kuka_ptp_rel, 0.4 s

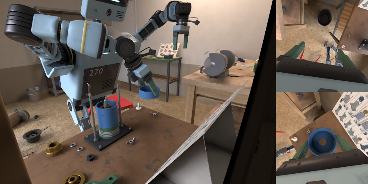R joints 143 33 -118 101 -63 45 -14, 539 -66 206, 18 47 -86, 94 -33 2, 89. L joints -2 132 43 99 127 -91 34, 455 335 350, 0 0 -100, 0 -100 0, 110. Torso joints 419. Base. Camera 935 -555 422, -65 68 -34, 73 68 -2

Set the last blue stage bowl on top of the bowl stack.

R: PTP_REL {A1 7.86, A2 17.57, A3 4.00, A4 13.05, A5 0.71, A6 10.90, A7 -0.16}
R: GRIP(77.6)
L: PTP_REL {A1 0.09, A2 0.05, A3 0.06, A4 -0.11, A5 0.05, A6 -0.11, A7 -0.03}
